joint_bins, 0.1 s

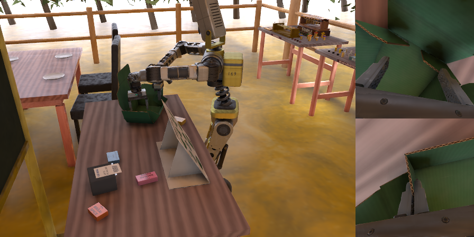R joints 84 37 -106 102 82 -72 66, 420 -145 66, -1 0 -100, -1 100 0, 2. L joints 92 22 -112 77 102 -71 -21, 495 103 95, -7 -3 -100, 95 30 -8, 89. Torso joints 461. Base. Camera -50 1798 906, 16 -88 -45, -99 -17 -2

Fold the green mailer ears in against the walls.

124 116 131 98 148 113 107 0 128 128 128 128 128 128 128 208 128 128 128 128
